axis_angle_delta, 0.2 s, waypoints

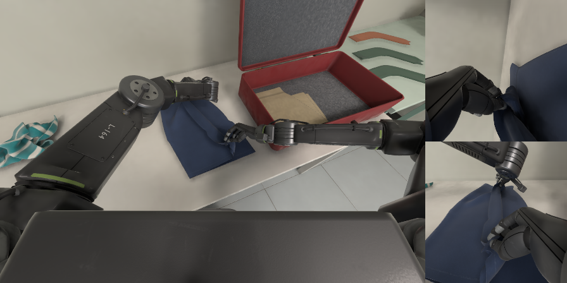R 407 -61 819, -26 67 -69, 93 36 0, 0, tips 12 41 101, 19 48 105, 5 49 106, -10 38 101, -23 42 92. L 687 137 805, 9 70 -71, -96 -12 -24, 0, tips 15 -34 105, 18 -47 107, 4 -45 106, -10 -39 103, -24 -40 92. Base. Head 0 60. Camera 121 -1 1313, 50 0 -87, 0 -100 0

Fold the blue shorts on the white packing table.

right position: 0.0 0.1 0.0; rotation: 0.77 0.43 0.46 0.4; thumb: 0.5 2.6 -1.7; index: -0.3 -2.3 -1.2; middle: -0.1 -1.5 -0.8; ring: 0.1 -0.2 -0.1; little: 0.0 0.0 0.0
left position: 0.0 0.2 0.0; thumb: 0.5 -4.2 -2.8; index: -0.3 2.6 -1.3; middle: 0.0 1.2 -0.7; ring: 0.0 -0.1 0.0; little: 0.0 0.0 0.0
base: 0.0 -0.1 0.0
head: -0.9 -0.4
